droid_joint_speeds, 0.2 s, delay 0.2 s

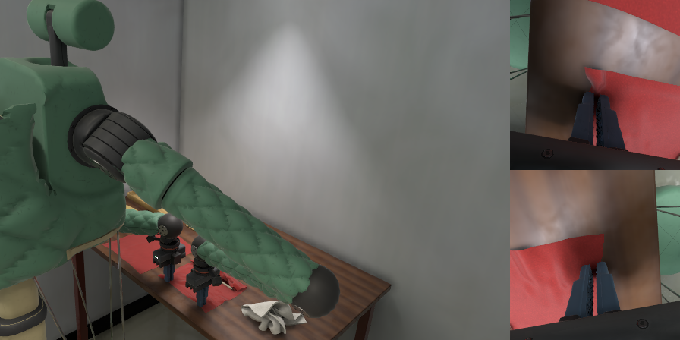R joints 41 56 -93 129 40 -76 -10, 394 -203 13, 0 0 -100, -100 -1 0, 6. L joints 18 26 -68 121 27 -102 -16, 395 -23 13, 0 0 -100, 100 2 0, 5. Torso joints 856. Base. Camera -443 -1088 957, 71 60 -35, 67 -74 9

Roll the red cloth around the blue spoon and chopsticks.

[0.00, 0.00, 0.00, 0.00, 0.00, 0.00, 0.00, 0.97, 0.00, 0.00, 0.00, 0.00, 0.00, 0.00, 0.00, 0.98, 0.000, 0.000, 0.000, 0.00]
